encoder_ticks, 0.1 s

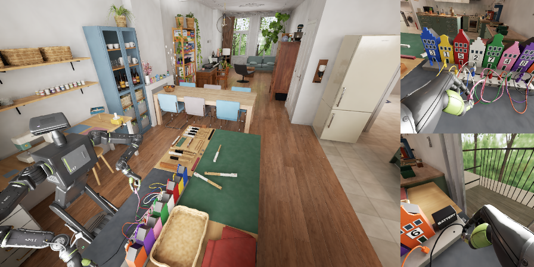R joints 93 65 -119 92 30 -38 137, 604 -415 118, 51 35 -78, 56 -83 0, 0, tips 14 37 124, 16 58 125, 7 45 63, -10 43 56, -22 41 51. L joints 65 44 -91 125 15 -69 132, 469 57 115, 25 -57 -78, -91 -41 1, 1, tips 16 -36 124, 16 -59 125, 7 -46 62, -10 -43 56, -22 -42 50. Torso joints 437. Base. Camera 1191 -595 1077, -27 82 -51, 95 31 -2
3106,2790,694,3094,2392,1620,3602,0,14,37,124,16,58,125,7,45,63,-10,43,56,-22,41,51,2785,2544,1015,3467,2214,1260,3550,1,16,-36,124,16,-59,125,7,-46,62,-10,-43,56,-22,-42,50,437,0,0,2048

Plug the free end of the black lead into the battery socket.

3092,2691,678,2967,2429,1663,3606,0,18,64,112,21,31,112,7,45,62,-10,42,57,-22,41,51,2784,2544,1015,3467,2212,1260,3551,0,18,-49,119,18,-47,121,7,-46,62,-10,-42,56,-22,-42,50,438,0,0,2048
